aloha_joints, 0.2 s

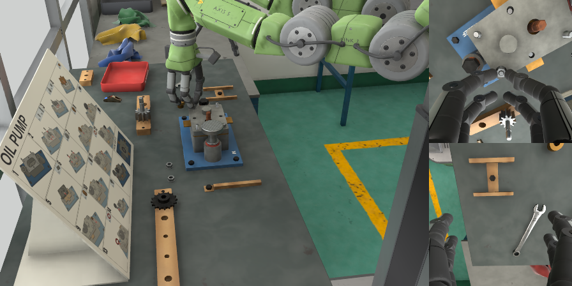R joints 33 -13 91 34 122 145 89, 445 -432 111, 0 0 -100, 100 1 0, 126, tips 18 -74 147, 18 74 146, -18 74 147, -18 -75 147. L joints -39 39 35 29 47 -129 -37, 536 -172 90, 0 -1 -100, 53 85 -1, 9, tips 18 13 147, 18 -12 147, -18 -12 147, -18 12 146. Torso joints 825. Base. Camera 584 834 606, -10 -84 -54, -99 12 -2
[-0.679, 0.686, 0.609, 0.504, 0.815, -2.252, -0.640, 0.07, 0.018, 0.013, 0.147, 0.018, -0.012, 0.147, -0.018, -0.012, 0.147, -0.018, 0.012, 0.146, 0.571, -0.231, 1.581, 0.598, 2.124, 2.539, 1.546, 1.00, 0.018, -0.074, 0.147, 0.018, 0.074, 0.146, -0.018, 0.074, 0.147, -0.018, -0.075, 0.147, 0.825, 0.000, 0.000, 0.000]

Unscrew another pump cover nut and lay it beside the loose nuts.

[-0.694, 0.686, 0.564, 0.570, 0.837, -2.288, -1.064, 0.00, 0.018, 0.010, 0.147, 0.018, -0.006, 0.147, -0.018, -0.007, 0.147, -0.018, 0.008, 0.146, 0.571, -0.230, 1.580, 0.598, 2.125, 2.539, 1.545, 1.00, 0.018, -0.074, 0.146, 0.018, 0.074, 0.147, -0.018, 0.074, 0.147, -0.018, -0.074, 0.147, 0.825, 0.000, 0.000, 0.000]
